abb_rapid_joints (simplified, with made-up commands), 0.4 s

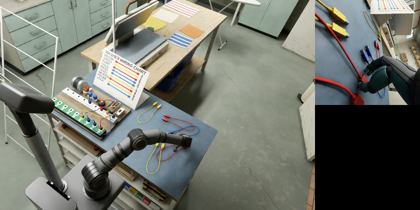R joints 19 57 -23 65 -110 -57 52, 605 -223 914, 27 -21 -94, 60 80 0, 30, tips 13 18 104, 18 61 105, 3 61 106. Torso joints 574. Base. Camera -259 -416 2156, 62 29 -73, 53 -84 12
MoveAbsJ [19.0,56.9,-23.1,65.0,-110.1,-57.4,52.4], v10, fine, tool0;
g_MoveTo 30.4;
Set_thumb [12.8,17.7,104.2];
Set_index [17.9,60.7,104.8];
Set_middle [3.4,60.9,105.6];
Set_torso [574.1];
Set_base [0.0,0.0,0.0];

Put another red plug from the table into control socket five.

MoveAbsJ [19.1,57.3,-23.0,64.8,-110.0,-57.2,52.2], v10, fine, tool0;
g_MoveTo 26.7;
Set_thumb [12.8,19.7,104.2];
Set_index [17.5,57.1,105.4];
Set_middle [3.4,57.9,104.5];
Set_base [0.1,-0.1,0.0];
